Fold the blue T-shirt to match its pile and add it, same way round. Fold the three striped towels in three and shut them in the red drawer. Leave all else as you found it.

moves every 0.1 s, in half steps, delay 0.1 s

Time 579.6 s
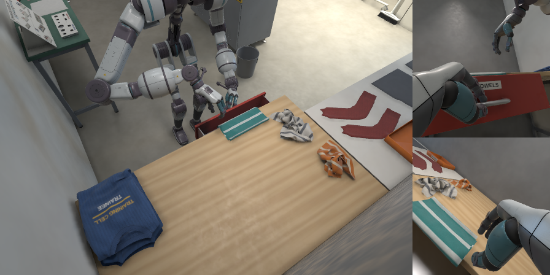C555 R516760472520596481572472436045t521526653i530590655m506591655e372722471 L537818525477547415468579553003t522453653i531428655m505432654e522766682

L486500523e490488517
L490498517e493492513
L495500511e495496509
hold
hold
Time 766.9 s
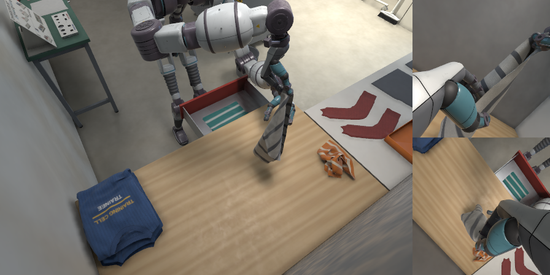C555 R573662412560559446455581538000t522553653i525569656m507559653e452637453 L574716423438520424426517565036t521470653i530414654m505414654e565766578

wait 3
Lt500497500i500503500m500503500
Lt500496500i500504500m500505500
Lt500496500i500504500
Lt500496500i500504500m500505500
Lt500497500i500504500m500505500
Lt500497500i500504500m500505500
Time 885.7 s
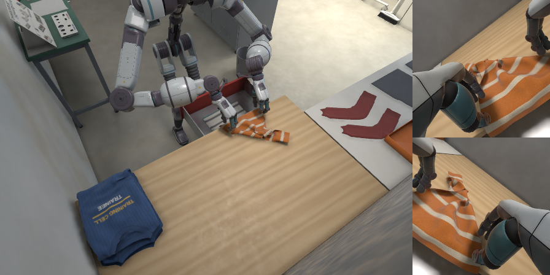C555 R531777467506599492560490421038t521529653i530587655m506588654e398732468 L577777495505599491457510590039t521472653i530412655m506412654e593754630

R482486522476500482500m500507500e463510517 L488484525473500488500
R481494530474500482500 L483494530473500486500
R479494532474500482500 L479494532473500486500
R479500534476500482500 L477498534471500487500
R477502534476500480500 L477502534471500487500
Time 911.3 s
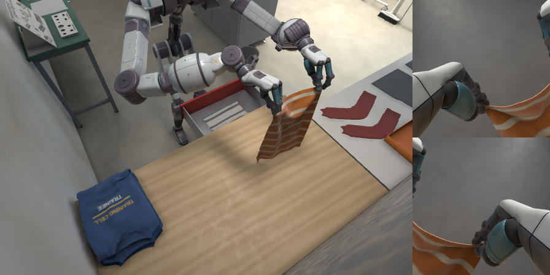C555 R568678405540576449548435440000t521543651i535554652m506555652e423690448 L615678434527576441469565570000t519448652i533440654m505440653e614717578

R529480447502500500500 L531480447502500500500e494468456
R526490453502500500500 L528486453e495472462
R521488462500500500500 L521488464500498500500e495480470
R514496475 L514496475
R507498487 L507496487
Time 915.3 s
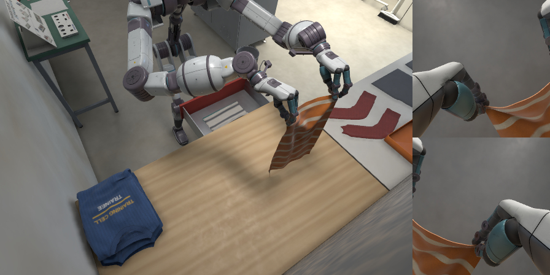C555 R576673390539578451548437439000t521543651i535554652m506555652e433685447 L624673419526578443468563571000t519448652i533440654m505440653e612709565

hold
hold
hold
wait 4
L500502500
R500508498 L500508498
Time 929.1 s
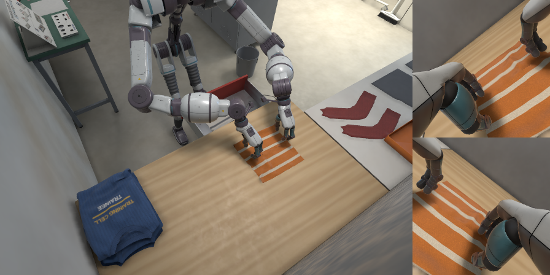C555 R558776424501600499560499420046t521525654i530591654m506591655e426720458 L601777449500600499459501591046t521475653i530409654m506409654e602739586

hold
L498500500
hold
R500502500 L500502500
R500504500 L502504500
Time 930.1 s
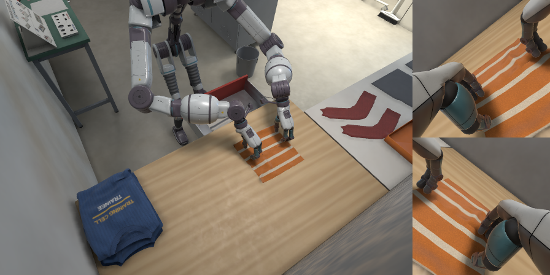C555 R558780424501600498560498420046t521525654i530591654m506591655e426722459 L601780449501600498459502591046t521475653i530409654m506409654e601741587

R502520500 L498518500
R502518500e500502502 L500516500
R500510500e500498500 L502512500
R498506500e498500500 L500508500
Re498502500
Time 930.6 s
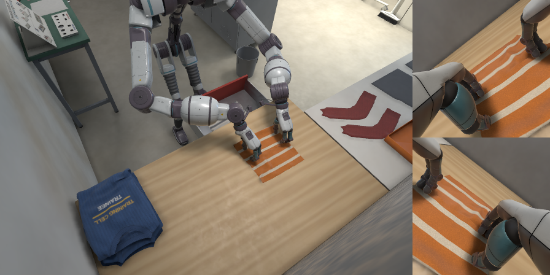C555 R558784424501600498560498420046t521525654i530591654m506591655e426723460 L601784449501600498459503591046t521475653i530409654m506409654e600742588

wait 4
R500504498 L502502500
R500506498 L502504500
hold
R500506500
Rt500499499
hold
Rt500499500 L500504500
R497504506 L497504506
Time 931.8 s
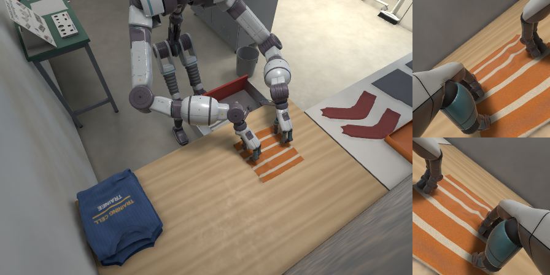C555 R558785424501600498560498420045t521525653i530591654m506591655e426723460 L601785449501600498459502591045t521475653i530409654m506409654e600742588

R491504513 L491504515
R486504523 L486504523
R483506532t500497501 L481504532
R479506538 L477504538t500502501
R478506540t500496501e472506505 L476504540
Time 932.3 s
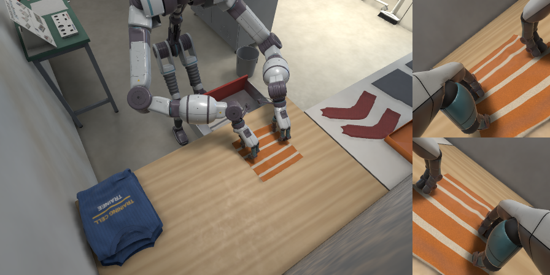C555 R555784428501600498560497420043t521527653i530591654m506591655e423724460 L598785454501600498459503591044t521473653i530409654m506409654e601743593

R476506542e472504503 L476504542t500503501
R476506542t500495501 L476504542e508502539
R476506544500498500500 L474504543500498500500t500503500e507502537
R476506542t500495500 L476506542t500504500
R476508542 L474506543
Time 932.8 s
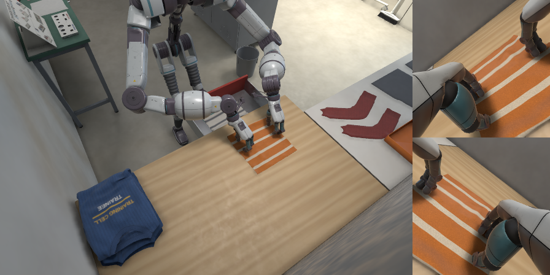C555 R549784439502600498560497420045t521526653i530591654m506591655e416726461 L592784464501600497458503591044t521474653i530409654m506409654e602744603

R476508544 L474506545
R476506544 L474506545t501504500
R476506542 L476506542
R476508542t501497501e478504506 L476506542
R476508542e478502504 L476506542t500503501
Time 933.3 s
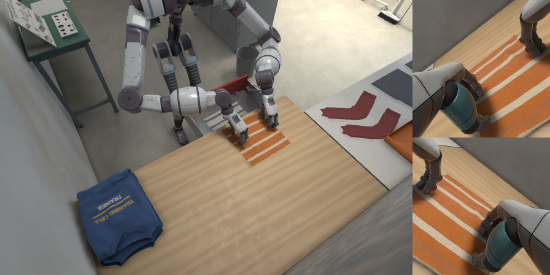C555 R543784450502600498560497420046t521525653i530591654m506591655e410728463 L586785476501600497458503591045t521475653i530409654m506409654e603745612

R478506540 L476506540t500502501
R479508536500498500500 L479504536t500497500i500502500m500501500
R484508528 L484506528t501493499i500505499m500503499
R488508521 L488506519500498500500t500495499
Rt501496501 L493504511t500499500i500502500m500502500
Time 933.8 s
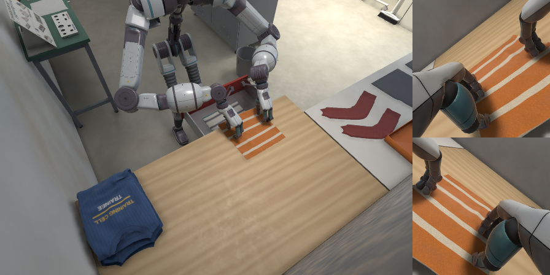C555 R538784459502600498561497421045t521525653i530591654m506591655e405729465 L581785485501600497458503591039t521470653i530411654m506410654e603745620

Lt500502501
R498508502 Lt500503501
Lm500501500
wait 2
R500502502t501495500 L498502504
R500498502 L497500506t500503501
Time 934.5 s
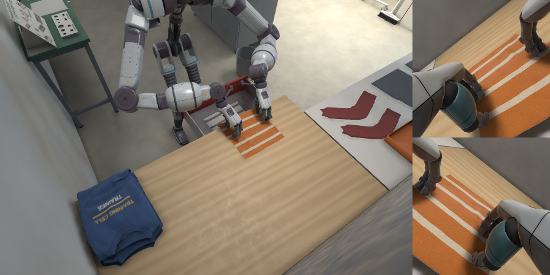C555 R537784460502600498561497421045t521526654i530591654m506591655e405730465 L580785486501600497457503590035t521468652i530413654m506413654e602746621

R500492502 L497494506
R498488500 L498490502
R498488500t500502500 L498486500t500503500i500498500m500498500
R500492500t499504500 L498486500t500504500i500496501m500496501
R500494500
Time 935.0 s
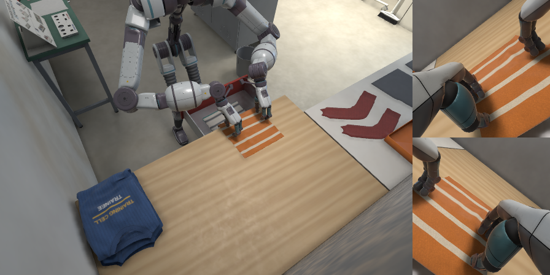C555 R537782461502600498561497421049t522521654i530591654m506591655e404729465 L579783487501600497457503590038t521471653i530413654m506413654e603745622

Li500498500
hold
hold
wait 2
R496494504498500500500t500499500i500502500m500502500 L498492504498500500500t500502500i500499500m500499500
R493486509496500496500t500495500i500505500m500505500 L497484508496500498500t500505500i500495500m500496500e507490511
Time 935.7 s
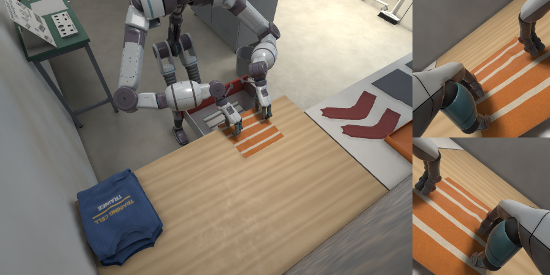C555 R537781461502600497561497421046t521525654i530591654m506591655e404729464 L579782487501600497457503590045t521474653i530409654m506409655e603745622

R487476515491500493500i500505500m500505500 L493474515491500495500t500506500i500495500m500495500
R480472520489500491500e474494502 L488470519487500493500
R476476528485500489500 L482476526481500492500
R475484530479500486500 L481484530477500490500
R475492534478500484500 L477490534475500488500
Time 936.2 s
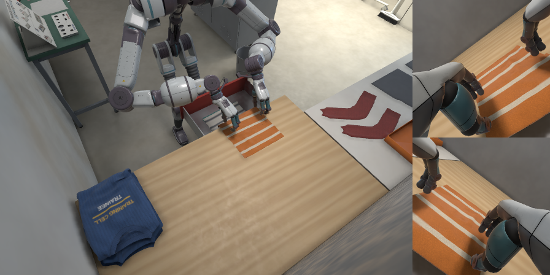C555 R533775465510599487560484422055t521520654i530596654m506596655e399728465 L576775492507599485457516589056t521480653i530404654m506404655e604743628

R475494536478500484500 L475492534475500488500
R475496534476500484500e464520525 L473496535475500488500
R475500534476500482500e466520525 L475500534475500488500
R477502532476500482500 L477502534475500486500
R477508534478500484500 L477506534475500486500
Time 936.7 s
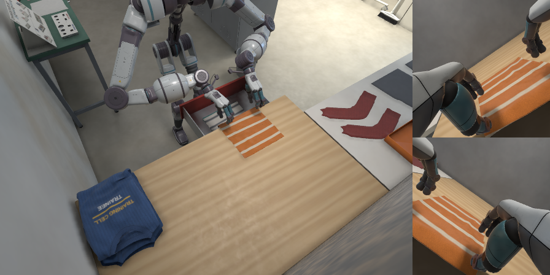C555 R527773473525591467555459428056t521520654i530596654m506596655e389733472 L571773500517591463460540582056t521480653i530404654m506404655e598745646

R479512534478500484500 L477510532473500488500e458510568
R477522534476500484500 L477520534473500488500e452512569
R479530532476500482500 L479528532475500486500
R481538530476500482500 L481536530475500486500
R486540519476500484500e485528534 L486540519475500488500
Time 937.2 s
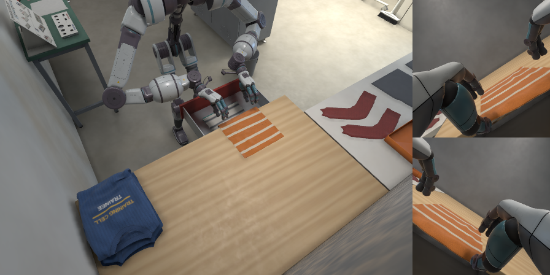C555 R522776481538578450547437438056t521520654i530596654m506596655e381741481 L566776508527578444466563570056t521480653i530404654m506404655e587748663

R493544511478500484500e494524527 L491546511477500490500
R502546500483500488500e502520520 L500546498481500492500
R507544491489500491500e507518515 L505544491485500493500
R507536489491500495500e509512509 L509536489489500495500
R505526491496500496500 L507526491494500497500
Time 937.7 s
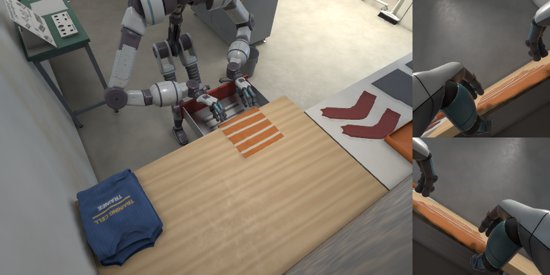C555 R521786482546565439539424449056t521520654i530596654m506596655e380747487 L565786508533565431472576558056t521480653i530404654m506404655e571756672

R504512496498500498500 L503512494
hold
hold
hold
R502502496 L502502498
R503502494 L504502496
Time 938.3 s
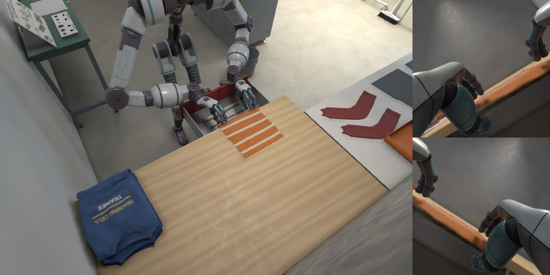C555 R522789481547563438538422450056t521520654i530596654m506596655e381748488 L566789507534563430473578557056t521480653i530404654m506404655e568758671

R507502489498500498500 L507504491498500498500
R507504487 L509504487
R509506485498500498500 L509504485
R511504485 L510502483498500500500
R511502485498500498500 L510504483496500498500
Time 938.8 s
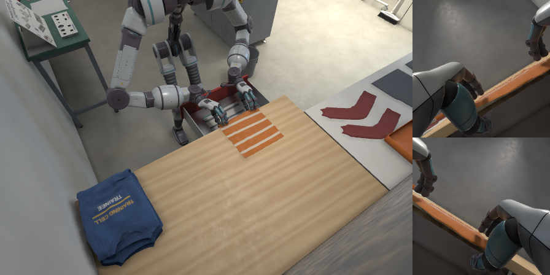C555 R524790478548561437537421451056t521520654i530596654m506596655e382748488 L568789504534562429473579556056t521480653i530404654m506404655e568759669

R510502483 L510504483
R510502483 L511502485
R512500483e511496489 L512498483
R512498483 L512500483
R512498483 L512500483
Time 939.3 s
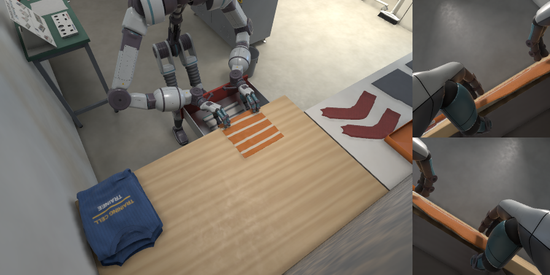C555 R527790473548561437537420452056t521520654i530596654m506596655e384748487 L571790500535560428474580555056t521480653i530404654m506404655e568761665

R509494487 L509494487
R505488491 L505486491
R502484496 L502482496e514494497
R500482498 L500482500
R500478500 L500480502t501499500
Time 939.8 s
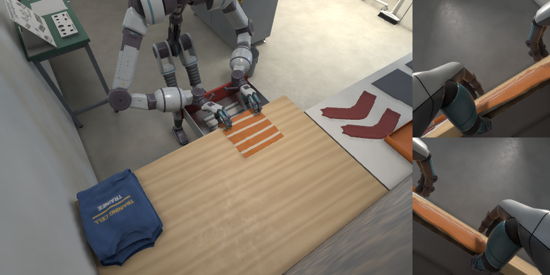C555 R529787471548561437537421452057t521519654i530596654m506596655e385747485 L572787497534560428474580555057t521481653i530404654m506404655e570762663

R500478502 L500480502
R500480500t500501499 L500480500
R502480498e501490490 L500482498502500502500
R504482498502500502500t500501499 L502482496
R504484496 L504482496
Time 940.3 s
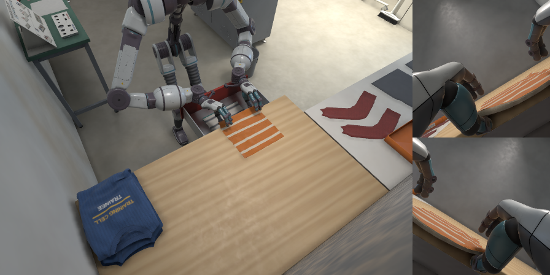C555 R529782471548561437537421452057t521519653i530596654m506596655e384746484 L572782497534561429473579555057t522481653i530404654m506404655e572760663

R502490496t500502500 L504488496t500499500
R502490496 L504490496
hold
Rt500503500 Lt499497500
hold
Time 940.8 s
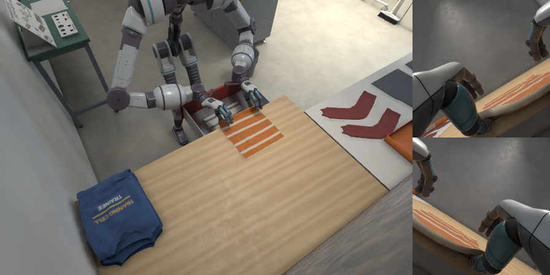C555 R529779470548562438538421451057t521519653i530596654m506596655e385745483 L573779497534562429473579556058t522482653i530404654m506404655e574759662

Rt500503501 Lt499497500
Lt499497500
Lt500497500
Rt500503500
Rt500504500i500499500m500498500 Lt500498500i500501500m500502500
R502500496t500506499i500495500m500495500 L502498498t500499500i500505500m500506500
R502498496m500495500
R502496496t500501500i500495500m500495500 L502496498i500505500m500506500
R502496496i500496500m500495500 L502496498t500499500i500505500m500506500
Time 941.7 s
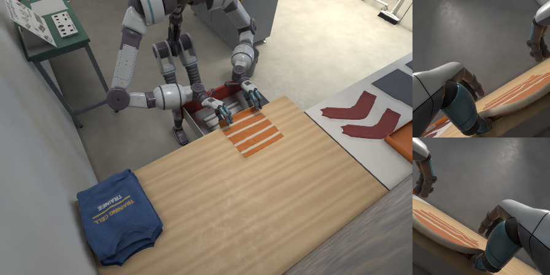C555 R529779470548562438538422451051t521520653i530592654m506592655e384745483 L573779497534562429473579556052t521482654i530409654m506409655e574759662

Rt500501500i500496500m500495500 Li500505500m500506500
Ri500496500m500495500 Li500505500m500506500
Ri500496500m500495500 Li500505500m500506499
R502500498i500496500m500495500 Li500505500m500506499
Ri500496500m500495500 Li500505500m500505500
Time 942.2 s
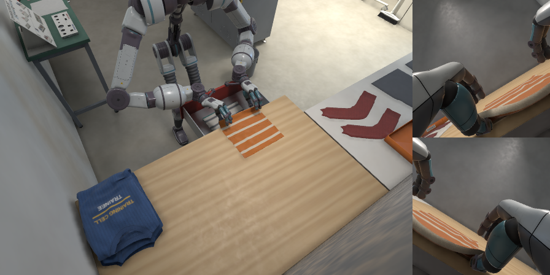C555 R529779470548562438538422451046t521518654i530585654m506584655e384744483 L573778497534562429473579555045t522483654i530416655m506419654e574759662

Ri500496500m500495500 Li500505500m500504500
Ri500496500m500495500 Li500505500m500504500
Ri500496500m500495500 Li500505500m500505500
Ri500496500m500495500 Li500505500m500505500
Ri500496500m500495500 Li500505500m500505500
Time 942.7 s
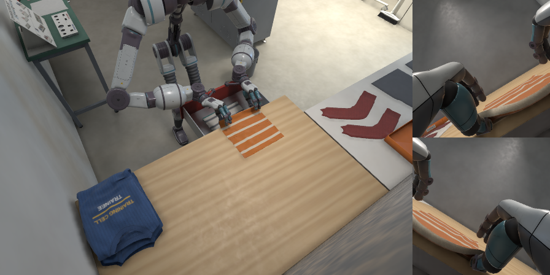C555 R529778470548562438538422451039t521518654i530579654m506576655e384744483 L573778497534562429473579555037t522482654i529424655m506426654e574759662

Ri500496500m500494500 Li500505500m500505500
Ri500495500m500494500 Li500505500m500505500
Ri500495500m500494500 Li500505500m500505500
Ri500495500m500494500 Li500506500m500505500
Ri500495500m500494500 Li500506500m500505500
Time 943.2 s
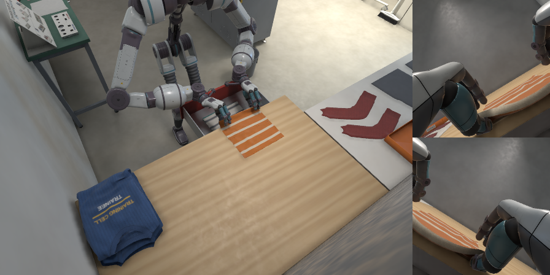C555 R529778470548562438538422451031t521518654i530572655m506567655e384744483 L573778497534562429473579555029t522482654i529432655m506434655e574759662

Ri500495500m500494500 Li500506500m500505500
Ri500495500 Lt500490499i500502499m500501499
Ri500495500 Lt500484499i500505498m500502499
Ri500494500 Li500504498m500502499
Rt500507500 Lt500485499
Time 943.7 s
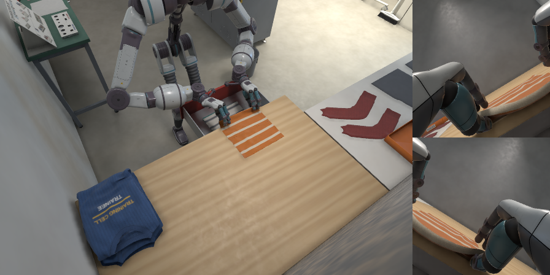C555 R529778470548562438538421451024t521519654i530565655m506560655e384744483 L573779497534562429473579556018t521479654i529444653m506439654e574759662

Rt501515498i500496498m500498498 Lt500485498i500498501m500502500
Rt501516498i500497498 Lt500490499i500498501m500502500
Ri500498499 Lt501493499
Lt501493499i500501499
Rt500513499 Lt501493499i500503499m500501499
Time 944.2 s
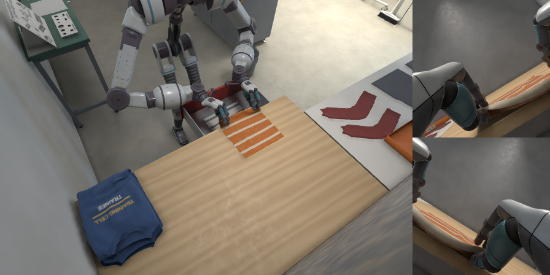C555 R529779470547562438538422451012t522526653i530559653m506558653e384745483 L573778496534561429473579555001t521464652i529443653m506442654e574759662

Rt500507500i500498500 Lt501492498
Rt500505499i500497499 Lt501492498i500505498m500502499
Rt499502501i500501501m500502502 Lt501491498i500506498
Rt499504501 Lt501490497i500506497
Lt501489497
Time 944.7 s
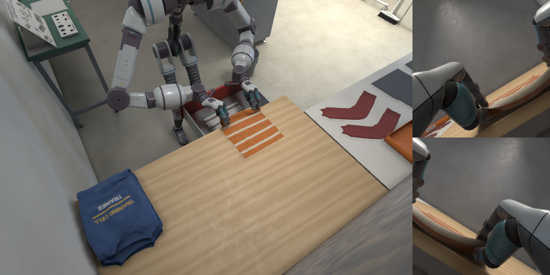C555 R529779470548562437538421451002t522537653i530559653m506560654e385744482 L573779496534561429473579555000t522462652i530443653m506442653e574759662

Rt500507500 Lt501488497i499507497m500503499
Rt500507500 Lt501488497i499508497
Rt500507500 Lt501487497i499509496m501503498
Rt500507500 Lt501486496i499510496m501503498
Rt501506499i500497499m500498499 Lt502485496i498510496
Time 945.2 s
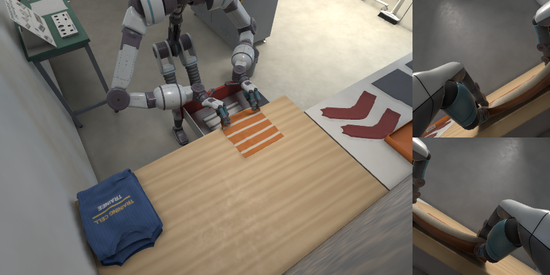C555 R529779470548562437538421451000t521543654i530562655m506561655e385744483 L573779496534561429473579555000t522461652i531442653m506442653e574759662

Rt502517495i499489496m501494497 Lt502485495i498511495m500504498
Rt503527490i499482493m501491495 Lt502483495i499512495
Rt504531487i498479491m501490494 Lt502482494m500504497
Ri497481491 Li500513494m501505497
Ri494484492 Lt502480494i498513494
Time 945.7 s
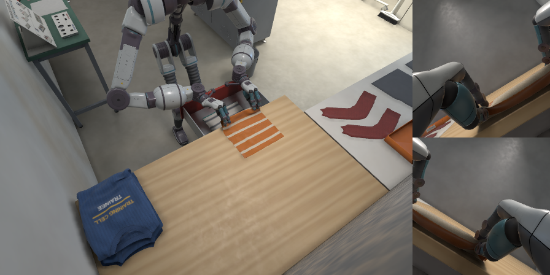C555 R529779470548562437538421451000t520546653i534559654m505561655e385744483 L573779496534561429473579555000t521461652i531442653m506442653e574759662

Ri496483492 Lt502480493i497513494
Lt502479493
Li499516493m500506497
Lt503478493
Lt503477492i497516492
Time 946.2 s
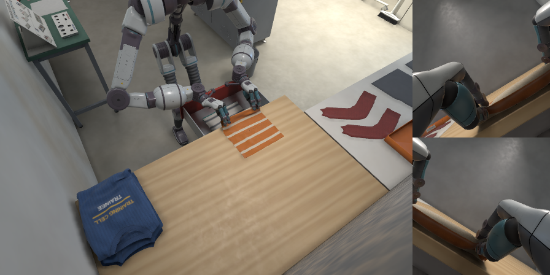C555 R529779470548562437538421451000t519546653i532560654m505561655e385744483 L573779496534561429473579555000t521460652i532443653m506442653e574759662

Li496515493m501506496
hold
hold
hold
R500496498502500502500 L502494496504502502500
R502490496504498504500 L505488493506502503500
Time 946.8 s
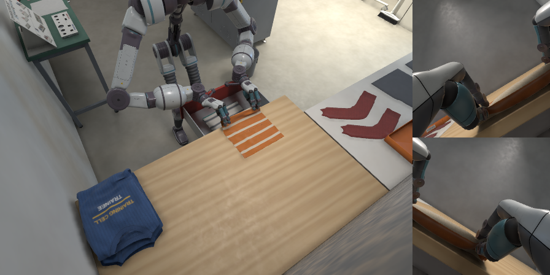C555 R529779470548562438538421451000t519546653i532560654m505561655e385744483 L573779496534562429473579556000t521460652i531443653m507442653e574759662

R505484491509498507500 L509480489510502503500
R507482489513500509500 L509478485513502505500
R509476485515500511500 L512472481517502506500
R508472483515500513500e509472471 L514470481519502508500
R510468481515500513500e513468467 L514468479519502508500
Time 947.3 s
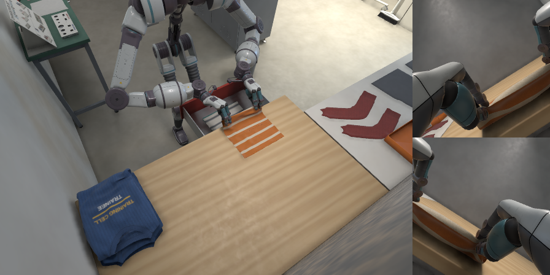C555 R531774467543571444543430444000t519546653i532560654m505561655e385741479 L575773493530571436471571564000t521460652i531443653m507442653e584754656

R512470481517500512500 L514470479519502510500
R514470479517500512500 L514472477521502510500
R514468477517500512500 L516470476521502508500
R514472475519500514500 L516474474521500508500
R514474475520500516500 L518476474523500510500e545464442
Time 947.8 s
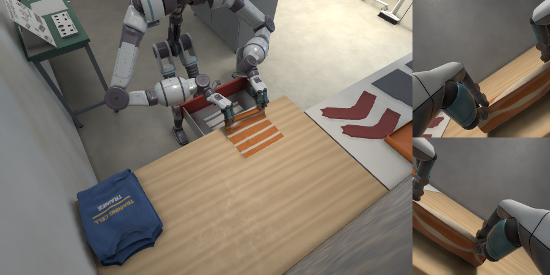C555 R534768463535582454550442435000t519547653i532561654m505561655e389734472 L578767488523582447467557575000t521460652i531443653m507442653e598746644

R516478474520502516500 L518478472525502510500e545464440
R516478472521502514500 L518478472523502510500e536468438
R516484472521500514500 L518486472523500512500e529476439
R516482472519500514500t505528489 L519486470523500510500
R516490472520500516500e534466475 L517492470525502510500
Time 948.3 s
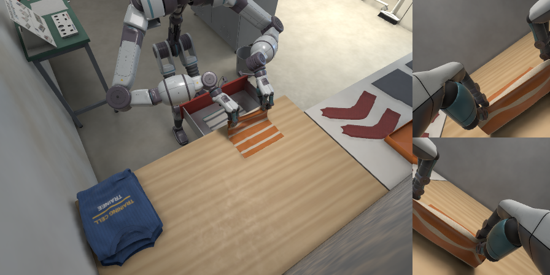C555 R538762456522593472557464426000t519547653i532561654m505561655e397726464 L582762480514594467463535586000t521460652i531443653m507442653e608738629

R516496472522502516500e534468477 L519496470525502510500
R517496470522502516500 L519498470523500510500
R518498472519500514500 L519500470523500510500
R515498470519500514500 L519500470523500510500
R515500470519502514500 L517500468523500510500
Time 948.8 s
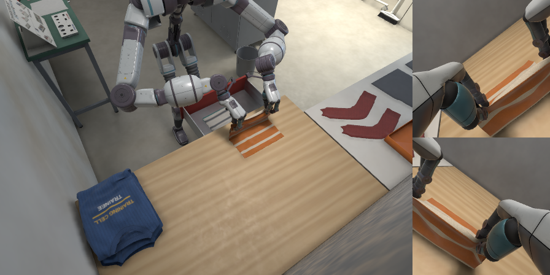C555 R542762450508599489559487421000t519547653i532561654m505561655e406719459 L586762473505599488462513592000t521460652i531443653m507443653e611734613

R517502468519502514500 L519504468523502510500
R517506468519500514500 L521508466521502508500
R519510468517500512500 L521512468519500508500
R517514468515502513500e537486491 L519514468519500506500
R515518470515502511500e537488493 L519514468517500506500
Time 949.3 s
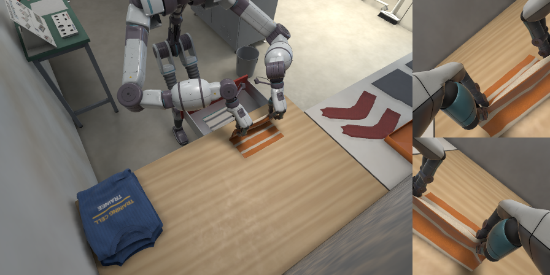C555 R545763443496600505559507420000t519547653i532561655m505561655e416715456 L590763467497600506462493592000t521460652i531443653m507443653e611731597

R515518468515502511500 L519518470517502506500
R515520470513502511500 L518520472517502506500
R514522473513500509500 L518522472514500505500
R514522475511500507500 L516522474513500505500
R510522477509502507500 L512520479510500503500
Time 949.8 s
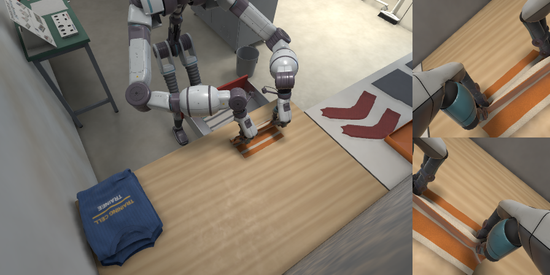C555 R549768436486597521557525422000t519547653i532561655m505561655e426714455 L594769459490597523464475590000t521460652i531443653m507443653e608730583

R508518483507502505500 L511516485508500501500
R505514487504500504500 L507512491506500501500
L504508496
hold
hold
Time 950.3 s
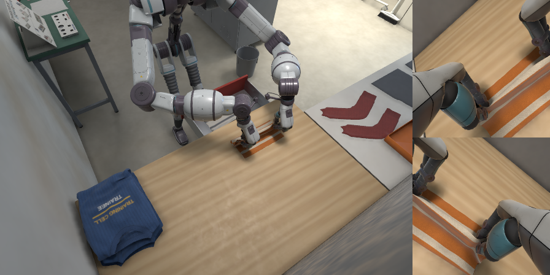C555 R551771433482595526555531423000t519547653i532561655m505561655e431714456 L596772456488595529465469588000t521460652i531443653m507443653e606729576

hold
R500504496500500502500 L504502500502502500500
R503508492502500502500 L506506495e501492492
R505512489504500504500 L507510491504500502500e499492486
R505514487504500504500 L507512489506500503500
